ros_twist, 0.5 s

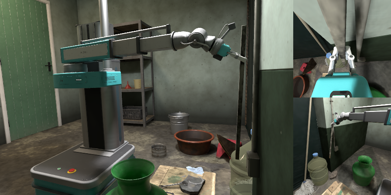R 137 924 849, -12 87 -49, 97 0 -23, 14. Camera 982 853 801, -92 -38 -12, -38 93 -4

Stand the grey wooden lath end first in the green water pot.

twist: {linear: {x: 0.036, y: -0.060, z: 0.007}, angular: {x: 0.04, y: 0.00, z: 0.10}}
gripper: {position: 0.000}
